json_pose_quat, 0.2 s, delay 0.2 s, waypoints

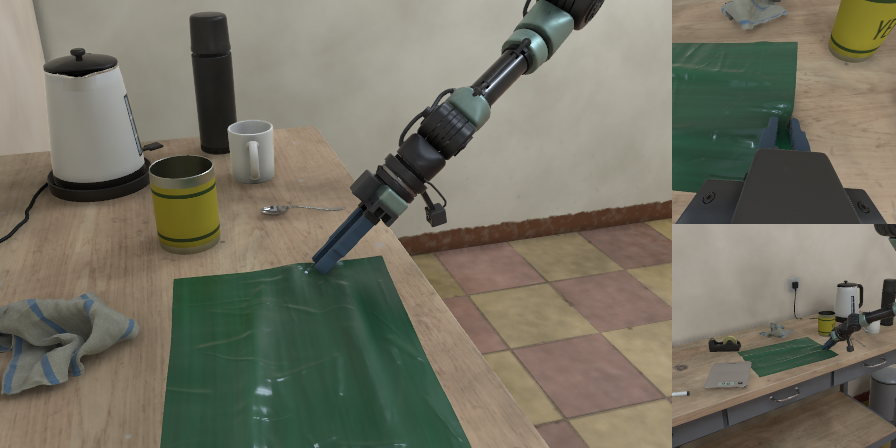R 432 81 16, 67 26 -70, 24 -96 -12, 18. Camera 348 889 490, 7 -89 -46, -100 -8 -1
{"arm": {"position": [0.432, 0.081, 0.016], "rotation": [0.103, -0.917, -0.092, -0.375], "gripper": 0.018}}

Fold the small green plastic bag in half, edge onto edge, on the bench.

{"arm": {"position": [0.433, 0.079, 0.014], "rotation": [0.085, -0.917, -0.099, -0.376], "gripper": 0.013}}
